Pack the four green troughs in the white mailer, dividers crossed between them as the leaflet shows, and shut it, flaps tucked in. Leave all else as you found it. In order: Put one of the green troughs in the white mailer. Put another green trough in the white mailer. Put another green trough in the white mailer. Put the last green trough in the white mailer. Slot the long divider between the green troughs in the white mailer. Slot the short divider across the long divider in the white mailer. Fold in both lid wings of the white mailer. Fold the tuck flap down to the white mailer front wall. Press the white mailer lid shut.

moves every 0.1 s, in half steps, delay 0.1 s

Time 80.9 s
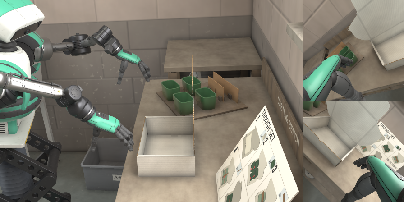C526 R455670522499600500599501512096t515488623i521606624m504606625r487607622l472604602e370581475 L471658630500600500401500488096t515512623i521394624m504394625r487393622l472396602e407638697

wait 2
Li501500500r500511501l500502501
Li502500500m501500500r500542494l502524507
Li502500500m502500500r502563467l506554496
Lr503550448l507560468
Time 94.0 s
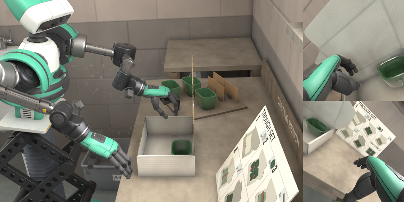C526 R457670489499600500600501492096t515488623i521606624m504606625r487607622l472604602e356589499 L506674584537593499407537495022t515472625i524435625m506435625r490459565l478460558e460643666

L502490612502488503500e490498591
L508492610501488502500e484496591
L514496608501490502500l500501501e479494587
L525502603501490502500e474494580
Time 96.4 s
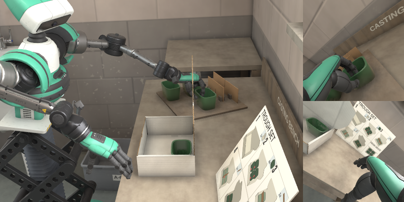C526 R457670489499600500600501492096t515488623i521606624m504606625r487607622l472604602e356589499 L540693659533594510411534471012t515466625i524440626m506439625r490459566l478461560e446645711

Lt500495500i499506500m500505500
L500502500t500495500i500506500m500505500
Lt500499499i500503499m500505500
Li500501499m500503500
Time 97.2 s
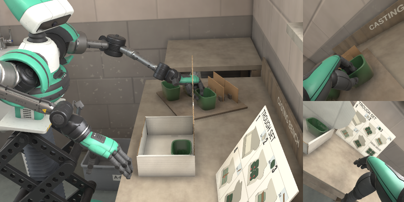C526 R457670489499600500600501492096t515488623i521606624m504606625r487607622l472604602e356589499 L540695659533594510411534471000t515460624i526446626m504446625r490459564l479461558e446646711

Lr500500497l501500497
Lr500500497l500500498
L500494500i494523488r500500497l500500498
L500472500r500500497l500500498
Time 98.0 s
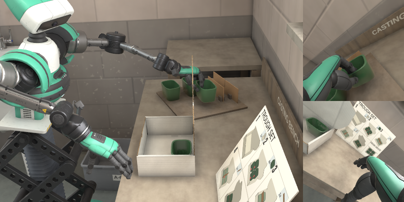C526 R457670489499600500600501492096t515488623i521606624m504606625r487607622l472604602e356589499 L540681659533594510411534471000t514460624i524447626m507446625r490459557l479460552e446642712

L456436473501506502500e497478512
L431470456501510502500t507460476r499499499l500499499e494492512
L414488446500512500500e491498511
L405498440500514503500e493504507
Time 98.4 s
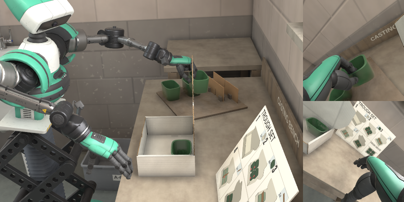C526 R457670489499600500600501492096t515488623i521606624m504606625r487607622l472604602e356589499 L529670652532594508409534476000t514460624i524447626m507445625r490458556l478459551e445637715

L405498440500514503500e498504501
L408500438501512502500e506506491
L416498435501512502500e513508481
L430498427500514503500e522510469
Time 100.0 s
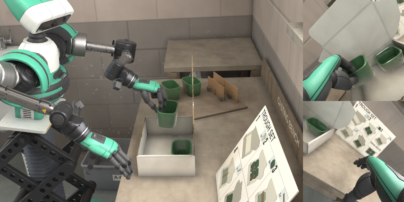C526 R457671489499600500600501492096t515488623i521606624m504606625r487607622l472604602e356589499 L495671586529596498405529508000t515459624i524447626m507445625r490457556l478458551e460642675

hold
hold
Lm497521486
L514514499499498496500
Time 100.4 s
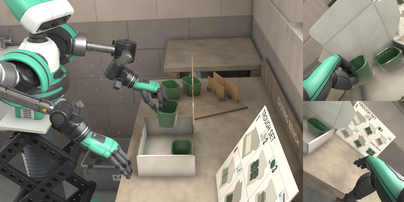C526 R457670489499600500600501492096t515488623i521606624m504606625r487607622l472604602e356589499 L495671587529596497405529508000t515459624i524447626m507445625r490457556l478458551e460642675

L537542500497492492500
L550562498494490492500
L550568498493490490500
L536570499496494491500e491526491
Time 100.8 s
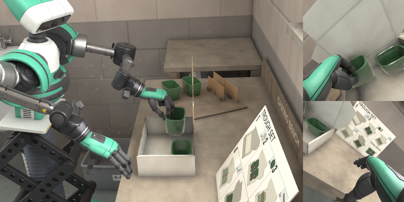C526 R457670489499600500600501492096t515488623i521606624m504606625r487607622l472604602e356589499 L504681586533594497406533502000t515460624i524447626m507445625r490457556l478458551e459645674

L519568499e493522493
L507556500e494520495
L501540502e495516496
L500518500
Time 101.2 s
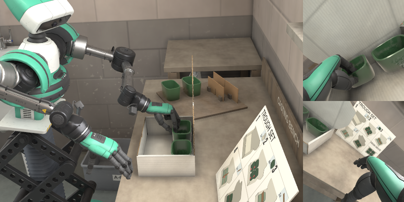C526 R457670489499600500600501492096t515488623i521606624m504606625r487607622l472604602e356589499 L508695586536593496407536500000t515460624i524447626m507445625r490457556l478458551e458651673

L498504501
hold
Lt509460477
hold
Lt508462479i494521489
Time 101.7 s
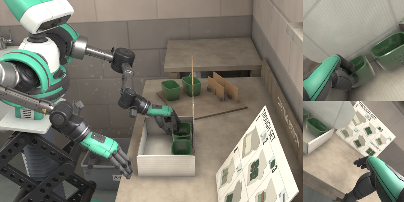C526 R457670489499600500600501492096t515488623i521606624m504606625r487607622l472604602e356589499 L508697586536593496407536500000t515460624i524447626m507445625r490457556l478458551e457652673

L500500500500498500500t504480492i497511495m499510494
L500498500t499500500i501500500m500500501
Lt500501500i500499500m500499500
L500496500t500501500i499499500m499499500
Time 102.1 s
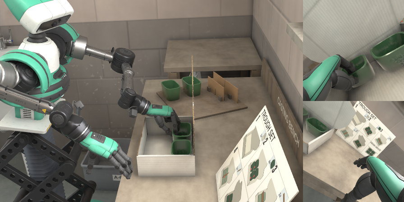C526 R457670489499600500600501492096t515488623i521606624m504606625r487607622l472604602e356589499 L508697586536593497407536499001t515461625i525446626m507444626r490457556l478458551e457652673

L500474500t500501500i499498500m500498499
L500436500t500502499i500497499m500497499
L498416504t500508499i500491499m500492499r500501504l500501501e511464509
L498416511t501510499i500490500l501502505e511462512
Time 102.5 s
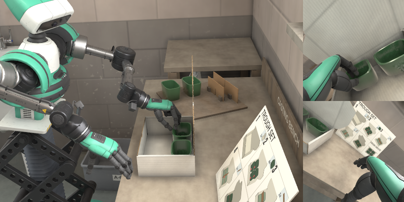C526 R457670489499600500600501492096t515488623i521606624m504606625r487607622l472604602e356589499 L508688586536593496407536499007t514464624i524443625m507441625r490457556l478458551e458650673

L499442536500498500500t501507500m499495500r500503504l500501504e505474531
L496474570501494502500i499497500r500501505l500501503e496490560
L496496594501490502500r500501505l500500502e487498578
L495504602501490502500r500499503e479498584
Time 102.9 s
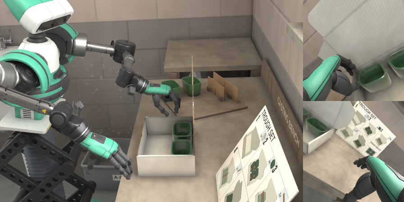C526 R457671489499600500600501492096t515488623i521606624m504606625r487607622l472604602e356589499 L507678597536593498407536497023t515472624i524434625m506435625r490460563l478460556e459644680

L493504603501490502500r500500502l501500502e473496586
L493504603501490502500e468494585
L493506603501490502500l500500502e462494581
L493506603503490500500r500500501l500500502e457490580
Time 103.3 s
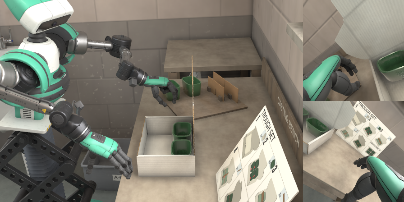C526 R457670489499600500600501492096t515488623i521606624m504606625r487607622l472604602e356589499 L506679619535594500407535490023t515472624i523434625m506435625r490460565l479460558e453643699

L495506602503490500500e452488577
L495504602501488502500e448484572
L493504603501488502500
L493504603501490502500
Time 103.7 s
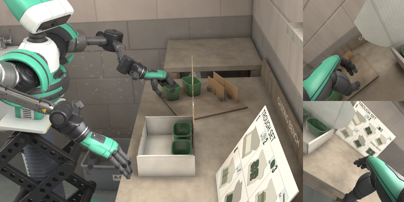C526 R457670489499600500600501492096t515488623i521606624m504606625r487607622l472604602e356589499 L504680642535594504408535483023t515472624i523434625m506435625r490460566l478461559e443641716

L493506603501490502500
L495506602503490500500
L495504602503490500500
L493504603501490502500
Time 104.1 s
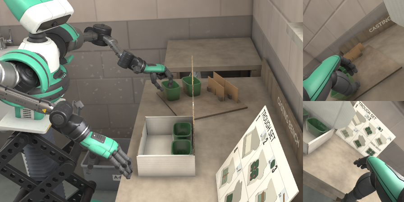C526 R457670489499600500600501492096t515488623i521606624m504606625r487607622l472604602e356589499 L503681665534594508409535477023t515472624i523434625m506435625r490460566l478460559e428637730

L494504605501490502500
L495504602501490502500
L495504575
L497500534500496500500
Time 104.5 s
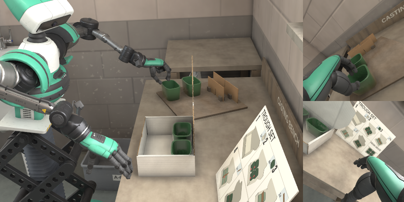C526 R457670489499600500600501492096t515488623i521606624m504606625r487607622l472604602e356589499 L502682687532594511411534470023t515472624i523434625m506435625r490460566l478460559e412631739

hold
hold
hold
L500500500
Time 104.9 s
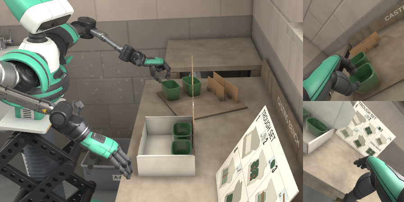C526 R457670489499600500600501492096t515488623i521606624m504606625r487607622l472604602e356589499 L502682689532594511411534469023t515472624i523434625m506435625r490460566l478460559e409629740

hold
L500502500
L500502500
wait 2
L497530500500502500500
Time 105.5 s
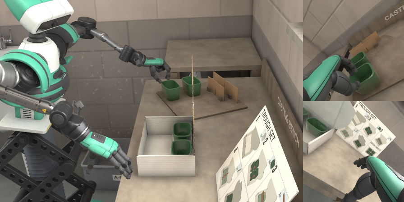C526 R457670489499600500600501492096t515488623i521606624m504606625r487607622l472604602e356589499 L502682689532594511411534469023t515472624i523434625m506435625r490460566l478460559e409629740

L498558497t500498500i500502500m500502500
L499554498500502500500t500496500i500504500m500504500
L500534500i500504500
L497522500t500496500i500504500m500504500
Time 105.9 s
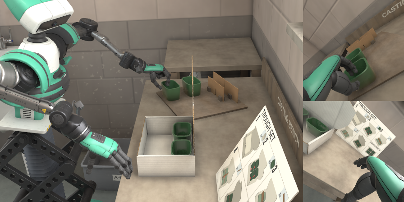C526 R457670489499600500600501492096t515488623i521606624m504606625r487607622l472604602e356589499 L502691688532594511411534471019t515471624i523436625m506437625r490460566l478460559e410632739

L499516498t500497500i500504500m500504500
L500510500t500497500i500505500m500504500
Lt499497500i500505500m500504500
Lt499497500i500505500m500504500
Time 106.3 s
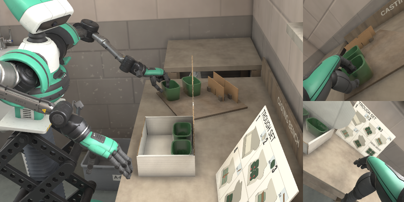C526 R457670489499600500600501492096t515488623i521606624m504606625r487607622l472604602e356589499 L501695688532594511411534471010t516466624i523441625m506442625r490460566l478460559e411633739

Lt500496500i500505500m500504500
Lt500496500i500502500m500505500
Lt500496500i500500499m500499500
Lt501493498i499506498m500504498r500500499
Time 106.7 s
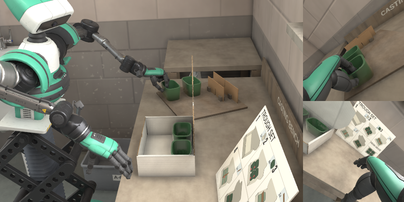C526 R457670489499600500600501492096t515488623i521606624m504606625r487607622l472604602e356589499 L502695688532594511411534471003t515463624i524445626m506445626r490460566l478460559e411633739

Lt503477490i497514494m499511493r500500497l501500498
Lt505465480i495521490m498519488
Lt506463478i494522489m498520488r500500497l501500497
Lt505463478i494522489r500500497
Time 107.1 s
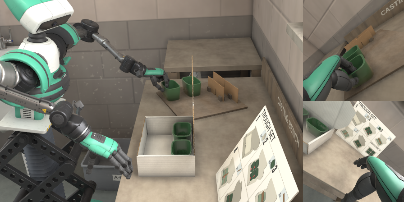C526 R457670489499600500600501492096t515488623i521606624m504606625r487607622l472604602e356589499 L501695688532594511411534471000t515460624i524446625m506446625r490460564l479460558e411633739

Lr500500497l501500498
L500496500m498520488r500500497l500500498
Lr500500497l500500498
L500496500
Lr500499497l500499498
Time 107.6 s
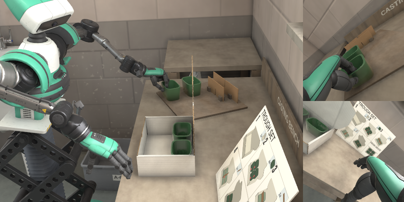C526 R457670489499600500600501492096t515488623i521606624m504606625r487607622l472604602e356589499 L501695688532594511411534471000t515460623i525447625m506446625r490460559l479460554e411633739

hold
hold
L499470498r500499499l500499498
L499440498
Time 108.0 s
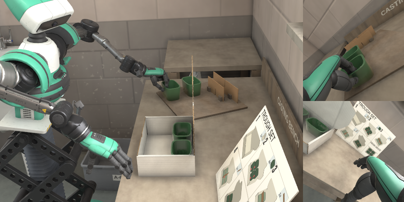C526 R457670489499600500600501492096t515488623i521606624m504606625r487607622l472604602e356589499 L501695688532594511410533471000t515460623i525447625m506446625r490459557l478459552e411633739

L500414500
L499400496t506464478r499499499
L505410476502502499500
L514436451500506500500e539496489
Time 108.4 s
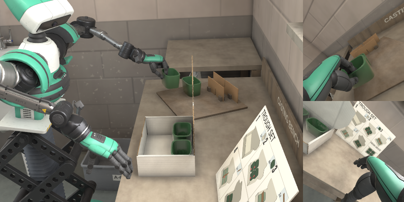C526 R457670489499600500600501492096t515488623i521606624m504606625r487607622l472604602e356589499 L501676688532594511411534471000t515460623i524447625m506446625r490458556l478458551e408629740

L521468420501508502500e571510476
L527486401501508502500
L523500392500508503500
L518498391498510501500
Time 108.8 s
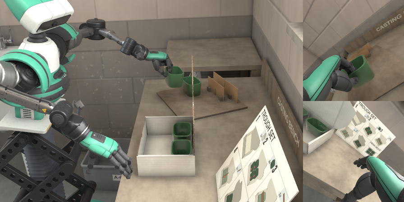C526 R457670489499600500600501492096t515488623i521606624m504606625r487607622l472604602e356589499 L506670670531595509408532476000t515460623i524447625m506446625r490458556l478458551e422631735

L506498392500510500500e578518441
L494496393500510500500e572512439
L486496395500510500500e565512436
L480498394498510501500e560514429
